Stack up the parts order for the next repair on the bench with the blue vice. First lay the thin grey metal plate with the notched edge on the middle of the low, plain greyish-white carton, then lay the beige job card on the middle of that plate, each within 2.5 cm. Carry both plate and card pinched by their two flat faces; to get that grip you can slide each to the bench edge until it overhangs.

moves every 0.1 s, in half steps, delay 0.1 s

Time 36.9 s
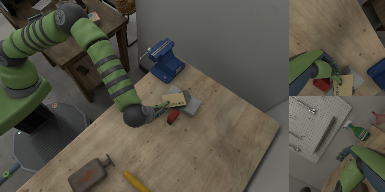C562 R413631245587502549549502413118t515472641i523610644m506610644e295558240 L521669329572534560526406522000t515464646i523451644m506451644e437593369

hold
hold
L498504501
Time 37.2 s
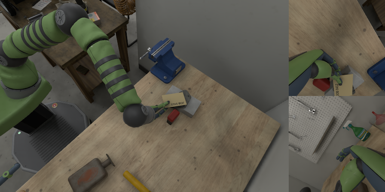C562 R413631245587502549549502413118t515472641i523610644m506610644e295558240 L521670329573534560526406521000t515464646i523451644m506451644e437593369

L499510503
L499520503498500501500
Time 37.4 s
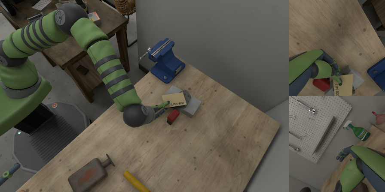C562 R413631245587502549549502413118t515472641i523610644m506610644e295558240 L521671329573534560526406521000t515464646i523451644m506451644e437593369

L499522503
L498520501
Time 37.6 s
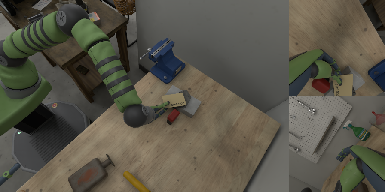C562 R413631245587502549549502413118t515472641i523610644m506610644e295558240 L521673329572535560527406522000t515464646i523451644m506451644e438594370

L498512501499500503500t501493499i499504498
L498504501497500504500t500498500i500501500m500501500
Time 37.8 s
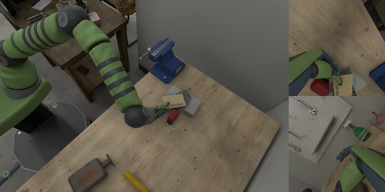C562 R413631245587502549549502413118t515472641i523610644m506610644e295558240 L521674329572535560527406522000t515464646i523451644m506451644e438595369

L498500501495500504500t500501500i500499500m500499500
L498496501494500505500i500499500m500498500
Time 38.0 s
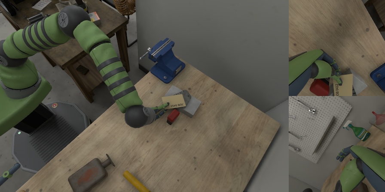C562 R413631245587502549549502413118t515472641i523610644m506610644e295558240 L521675329572537559529407524001t515466646i523450644m506450644e438595370

L498494501495500507500t500502500i500498500m500497500
Lt500503501i500497500m500497500
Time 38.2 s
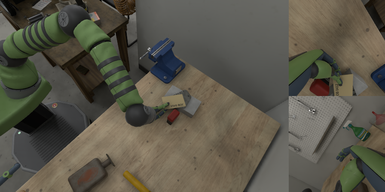C562 R413631245587502549549502413118t515472641i523610644m506610644e295558240 L521675329571539559530408525002t515466646i523449644m506449644e438595371

L498496501t500508501i500494500m500495500
Lt500509501i500494500m500495500
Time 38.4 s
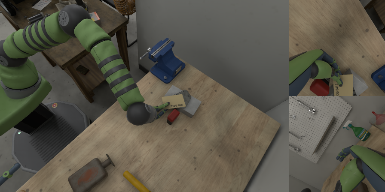C562 R413631245587502549549502413118t515472641i523610644m506610644e295558240 L521674329571540558531409525011t515471647i523445644m506445644e439595371

Li500497500
Lt500503500i500499500
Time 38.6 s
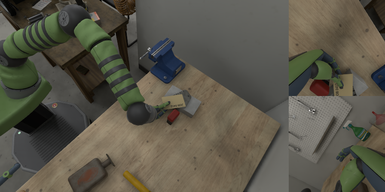C562 R413631245587502549549502413118t515472641i523610644m506610644e295558240 L521674329571540558531409525017t515475647i523443644m506443644e439595371

hold
L491498495
L483498488
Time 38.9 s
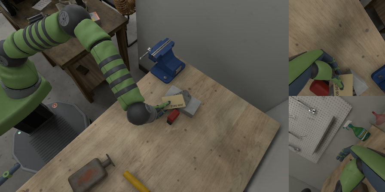C562 R413631245587502549549502413118t515472641i523610644m506610644e295558240 L521675329571540558531409525018t515475647i523443644m506443644e439595371

L471496481
L464492477t500501500i500499500m500499500
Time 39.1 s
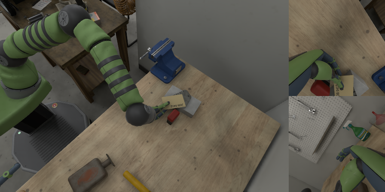C562 R413631245587502549549502413118t515472641i523610644m506610644e295558240 L519675328571540558531408525018t515475647i523443644m506443644e438595370

L465486488498500501500
L473480504
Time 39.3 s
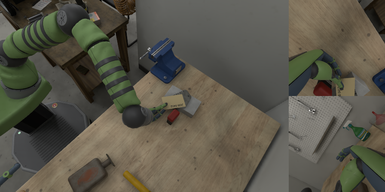C562 R413631245587502549549502413118t515472641i523610644m506610644e295558240 L516673326571541558532409526019t515476647i523442644m506442644e437593370

L489476523
L503478530498500501500
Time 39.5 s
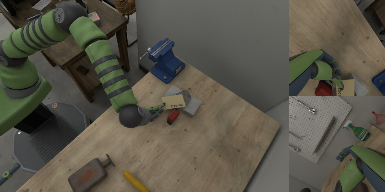C562 R413631245587502549549502413118t515472641i523610644m506610644e295558240 L515671328570541558532409526019t515476647i523442644m506442644e436591372

L515484526
L521492521
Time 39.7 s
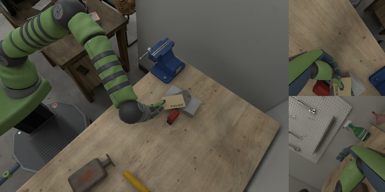C562 R413631245587502549549502413118t515472641i523610644m506610644e295558240 L516671330570542558532409527019t515476647i523442644m506442644e436590373

L525496514
L524498513
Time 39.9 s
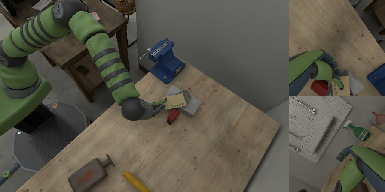C562 R413631245587502549549502413118t515472641i523610644m506610644e295558240 L519670332570542558532409527019t515476647i523442644m506442644e436591374

L520496508
L512496507
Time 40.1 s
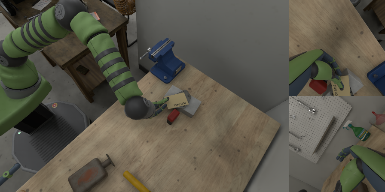C562 R413631245587502549549502413118t515472641i523610644m506610644e295558240 L520670332570542558532409527019t515476647i523442644m506442644e437592374

L506496504
hold
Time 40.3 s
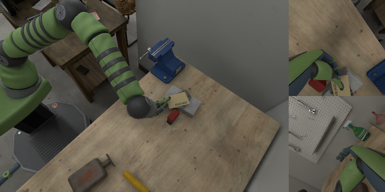C562 R413631245587502549549502413118t515472641i523610644m506610644e295558240 L521670333570542558532409527019t515476647i523442644m506442644e437592374

hold
L498498501
hold
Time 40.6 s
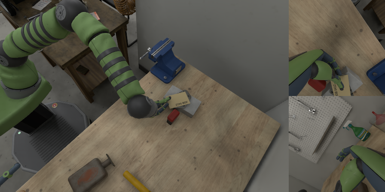C562 R413631245587502549549502413118t515472641i523610644m506610644e295558240 L522670333570542558532409527019t515476647i523442644m506442644e437592374

hold
L493498499
L487494495t500503500i500497500m500497500
L474482493498500501500t500509500i500491500m500491500
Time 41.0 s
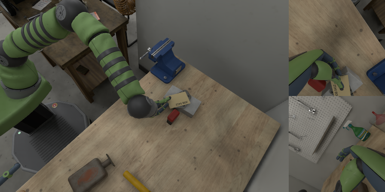C562 R413631245587502549549502413118t515472641i523610644m506610644e295558240 L521670333570542558532409527021t515477647i523441644m506441644e437592374

L463466489499502503500t500514499i500486500m500486500
L450444489497504504500t500517499i500484500m500484500
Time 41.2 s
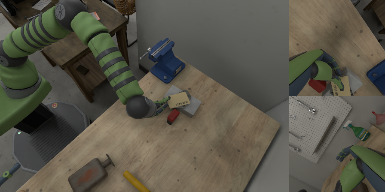C562 R413631245587502549549502413118t515472641i523610644m506610644e295558240 L519669332570542557532409527031t515482647i523436644m506436644e436590374

L443424488496508506500t500513499m500488500e469454524
L435410490492510511500i500494500
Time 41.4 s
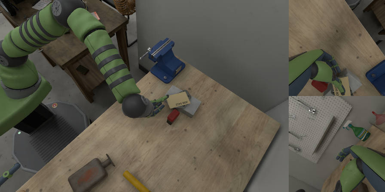C562 R413631245587502549549502413118t515472641i523610644m506610644e295558240 L515665331570543556534410527052t515492646i523425644m506425644e433586376

L431406491491514513500
L429412492491514513500
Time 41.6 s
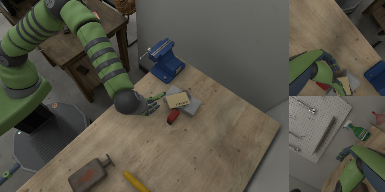C562 R413631245587502549549502413118t515472641i523610644m506610644e295558240 L508655329571548552539412528060t515497646i523422644m506421644e429581380

L431422491491514513500
L445442493492510511500
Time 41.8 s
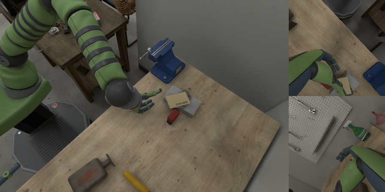C562 R413631245587502549549502413118t515472641i523610644m506610644e295558240 L504650329571551548542414528060t515497646i523422644m506421644e425575382

L460462495495508509500
L477480498
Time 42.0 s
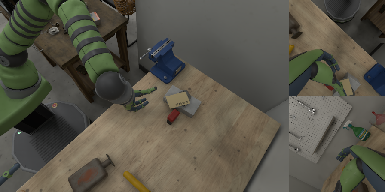C562 R413631245587502549549502413118t515472641i523610644m506610644e295558240 L499645328571555544547416529061t515497646i523422644m506421644e422573384

L488492499499502503500
hold
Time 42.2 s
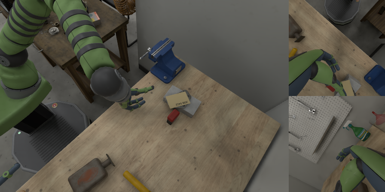C562 R413631245587502549549502413118t515472641i523610644m506610644e295558240 L497644327571556543548417529061t515497646i523422644m506421644e421572384

L498498501
hold
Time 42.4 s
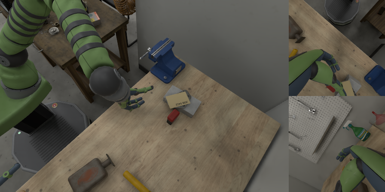C562 R413631245587502549549502413118t515472641i523610644m506610644e295558240 L497644327571556543548417529061t515497646i523422644m506421644e421572385

hold
hold
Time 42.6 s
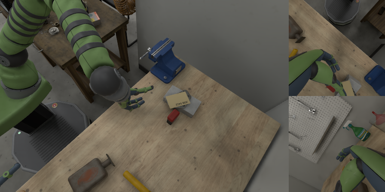C562 R413631245587502549549502413118t515472641i523610644m506610644e295558240 L497644327571556543548417529061t515497646i523422644m506421644e421572385

hold
hold
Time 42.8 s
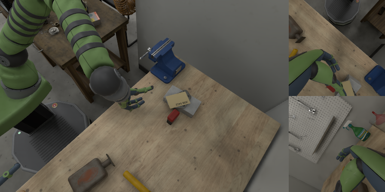C562 R413631245587502549549502413118t515472641i523610644m506610644e295558240 L497644327571556543548417529061t515497646i523422644m506421644e421572385

hold
hold
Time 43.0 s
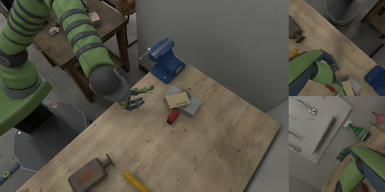C562 R413631245587502549549502413118t515472641i523610644m506610644e295558240 L497644327571556543548417529061t515497646i523422644m506421644e421572385

hold
hold
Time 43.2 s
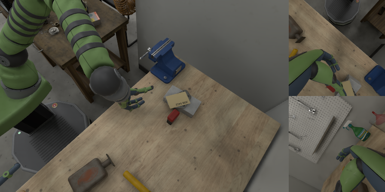C562 R413631245587502549549502413118t515472641i523610644m506610644e295558240 L497644327571556543548417529061t515497646i523422644m506421644e421572385

done
